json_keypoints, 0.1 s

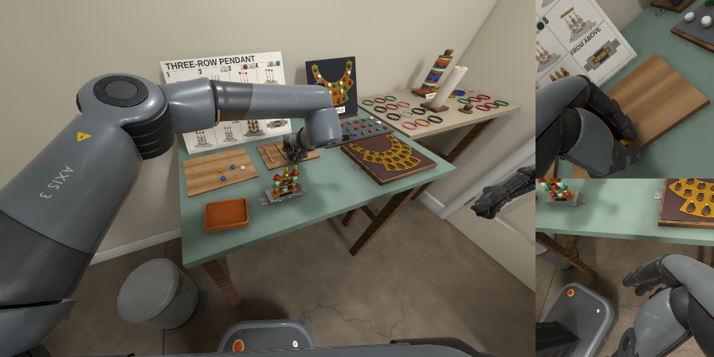R 265 -435 1015, -60 47 -65, 79 25 -56, 96, tips 17 -13 122, 29 106 123, 6 107 125, -18 107 121. L 602 -116 873, 10 3 -99, -95 -31 -11, 5, tips 17 -36 123, 24 -56 125, 6 -57 125, -13 -40 63. Base. Head -2 46. Camera 131 -3 1266, 69 -3 -72, -4 -100 0
{"right": {"points": [337.5, -490.6, 1092.4, 219.2, -449.1, 1047.0, 311.0, -420.1, 982.4], "thumb": [16.9, -12.7, 121.9], "index": [29.1, 106.0, 123.5], "middle": [5.6, 107.0, 124.6], "ring": [-18.0, 106.8, 121.1]}, "left": {"points": [589.8, -120.1, 992.6, 590.5, -119.9, 872.0, 613.9, -112.3, 874.7], "thumb": [17.0, -35.6, 123.3], "index": [24.3, -56.4, 124.9], "middle": [5.6, -57.4, 124.7], "ring": [-13.2, -40.4, 62.9]}, "base": [0.0, 0.0, 0.000], "head": [-0.036, 0.804]}

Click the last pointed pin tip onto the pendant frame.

{"left": {"points": [589.9, -120.1, 992.7, 592.9, -119.2, 872.3, 611.8, -113.0, 874.5], "thumb": [17.8, -40.9, 121.6], "index": [24.3, -53.0, 123.6], "middle": [5.6, -55.0, 123.6], "ring": [-13.2, -40.4, 61.3]}}
